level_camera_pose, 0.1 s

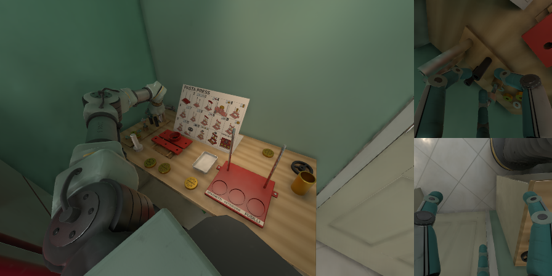R 468 402 -13, 0 100 0, -42 0 91, 142, tips 0 -82 147, 71 41 147, -71 41 147. L -319 452 757, -32 85 42, 52 53 -67, 45, tips 0 31 147, 26 -15 146, -26 -15 146. Base. Head 44 39. Camera 550, 0 64 77, 100 0 0
R617601247500600500458500591142t500500500i500500500m500500500 L420613439468585542552553433045t500500500i500500500m500500500 B500500500 E500500

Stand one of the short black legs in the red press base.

L419614440468585542552553433036t500493498i493504498m507503498
